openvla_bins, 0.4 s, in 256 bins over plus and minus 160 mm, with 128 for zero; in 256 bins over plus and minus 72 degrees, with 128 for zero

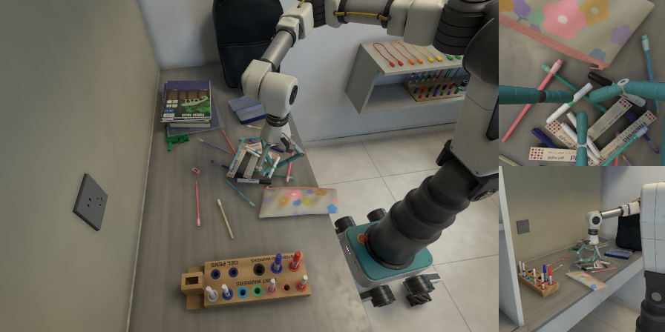R 73 16 829, 0 68 74, -99 -9 8, 24, tips 0 -19 167, 16 9 168, -16 9 168. Base. Camera 697, -3 -61 -79

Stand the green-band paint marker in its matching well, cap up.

127 129 127 128 126 126 34 128 128 128 128 128 128 128 128 128 128 128 128
